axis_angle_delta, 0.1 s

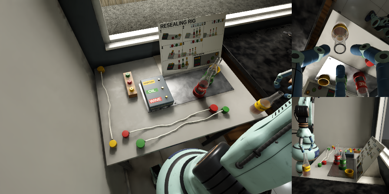R 183 -475 211, 0 0 -100, 0 100 0, 41, tips 0 -29 147, 25 14 147, -25 14 147. Base. Head -17 59. Camera 34 191 698, 49 -15 -86, -29 -96 0

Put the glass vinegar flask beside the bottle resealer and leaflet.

position: 0.0 0.0 -0.1; rotation: -0.90 0.37 -0.25 0.1; gripper: 3.9; thumb: 0.0 0.1 -0.1; index: -0.1 -0.1 -0.1; middle: 0.2 -0.1 -0.1
